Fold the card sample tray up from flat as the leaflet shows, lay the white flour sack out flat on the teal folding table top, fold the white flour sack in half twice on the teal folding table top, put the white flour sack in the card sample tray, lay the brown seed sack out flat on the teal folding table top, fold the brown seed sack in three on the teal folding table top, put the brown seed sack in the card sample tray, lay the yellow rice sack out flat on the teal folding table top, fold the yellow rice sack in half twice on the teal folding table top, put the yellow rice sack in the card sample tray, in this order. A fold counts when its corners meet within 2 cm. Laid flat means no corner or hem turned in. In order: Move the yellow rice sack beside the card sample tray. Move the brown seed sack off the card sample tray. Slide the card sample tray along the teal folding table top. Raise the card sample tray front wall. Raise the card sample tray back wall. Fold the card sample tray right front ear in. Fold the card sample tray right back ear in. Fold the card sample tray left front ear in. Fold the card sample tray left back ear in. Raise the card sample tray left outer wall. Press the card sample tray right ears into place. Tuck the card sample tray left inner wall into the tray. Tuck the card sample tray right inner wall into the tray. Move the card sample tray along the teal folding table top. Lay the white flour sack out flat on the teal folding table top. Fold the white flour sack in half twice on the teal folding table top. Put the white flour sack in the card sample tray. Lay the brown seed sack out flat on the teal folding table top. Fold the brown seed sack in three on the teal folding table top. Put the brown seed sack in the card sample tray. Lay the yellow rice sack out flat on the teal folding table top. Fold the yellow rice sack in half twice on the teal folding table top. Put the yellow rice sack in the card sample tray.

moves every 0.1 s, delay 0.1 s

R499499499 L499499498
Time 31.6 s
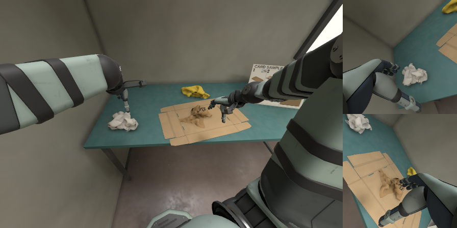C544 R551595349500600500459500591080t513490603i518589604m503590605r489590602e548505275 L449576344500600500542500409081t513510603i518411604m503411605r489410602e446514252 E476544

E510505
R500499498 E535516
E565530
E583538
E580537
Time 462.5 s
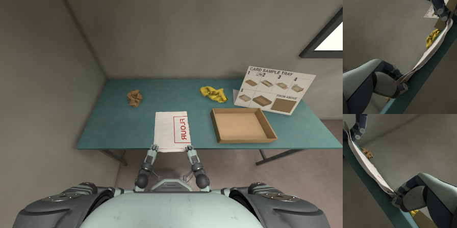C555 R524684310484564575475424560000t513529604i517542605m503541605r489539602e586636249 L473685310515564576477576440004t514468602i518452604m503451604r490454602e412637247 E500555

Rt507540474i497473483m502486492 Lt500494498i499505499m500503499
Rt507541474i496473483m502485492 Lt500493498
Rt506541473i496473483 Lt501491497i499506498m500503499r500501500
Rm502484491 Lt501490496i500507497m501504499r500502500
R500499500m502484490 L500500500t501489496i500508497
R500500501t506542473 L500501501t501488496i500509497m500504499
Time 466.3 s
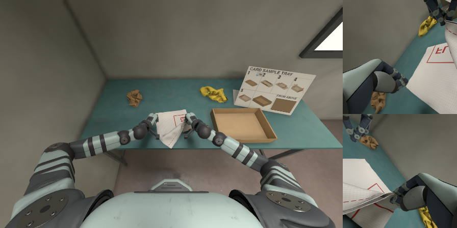C555 R523660348486593533472464589000t513530604i518541605m503541606r489538602e596622268 L473661347513593534474536411000t511460603i516458605m504459605r489458602e396608277 E500555

hold
R500499497 Li500502499
R503505487507500501500e503506484 L494498491497501502500t500505500i501497501m500496501r500496501
R507512474514499502500e506511468 L487496483493503504500t500515501i501487502m499488501r500489501
R511515466518499501500e505513462 L484495478492504505500t500524501i502479501m498478502r500480501
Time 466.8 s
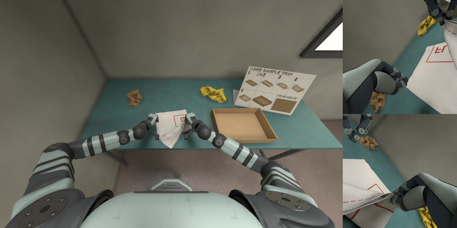C555 R523661346485592537472460587000t513530604i518541605m503541606r489538602e597623264 L472661345512594532473534410000t511462602i519457606m503458605r489457602e395607276 E500555

R512516466520500501500 L483496477491504505500t500521501i499481499m500481500r501485500
R511518469519501501500 L485499479491504504500r501491499
R509519472516501501500 L488501482491503504500t501505500r500494499
R506520475512501501500 L491504483492502504500i499498499
R505520478508502501500m503483490 L493505484493501504500m501499500
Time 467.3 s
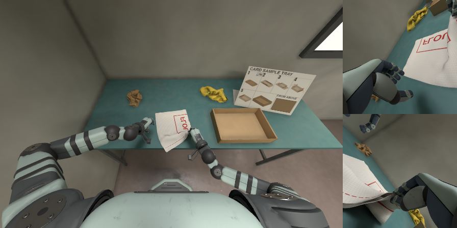C555 R528669331482575564472434569000t513530604i518541605m503541606r489538602e598629247 L463660334506599515465517408039t511487604i519435606m502436606r490438603e388599273 E500555

R504520478507503501500 L496506484493500503500t501499501i499501500m501500500
R504520479507502501500 L497507485493500503500
R502518479505501501500t507542472e487509484 L498506487493500503500
R501515480504501500500 L498504491495500502500
R499511481502501500500 L499502495
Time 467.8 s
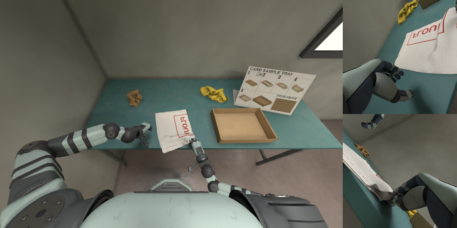C555 R530680319483565574475425561000t513530604i518541605m503541607r489538602e593634238 L461663325501600502464502407039t513486605i518435606m503435606r489435602e388597275 E500555

R497508481
R497504487
hold
R500501498500500500500
hold
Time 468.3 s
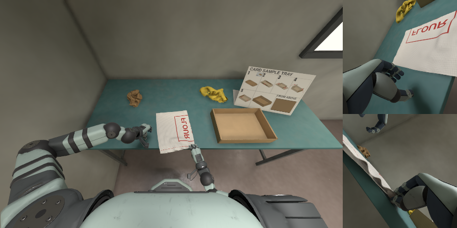C555 R530683312483564575475423559000t513530604i518542605m503541607r489538602e590635234 L460664324500600500464500407038t513486605i518435606m503435606r489435602e388597275 E500555

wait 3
L501499499
hold
hold
L503501493503500499500e497509491
L507503486507499498500e494516481
Ri495472482 L507504483509498498500e494517477
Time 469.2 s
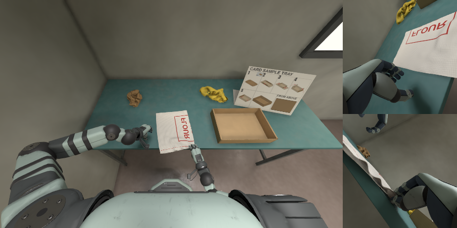C555 R529683312483563575475423559000t513531604i518542605m503541607r489538602e590635234 L461664323501600503464504407038t513486605i518435606m503435606r489435602e388598274 E500555

L507504484509498498500e495517476
L508505484508499498500e498520476
L507505485508498498500e502522477
L507505485509498497500e508527478
L507505484510498497500e513531478
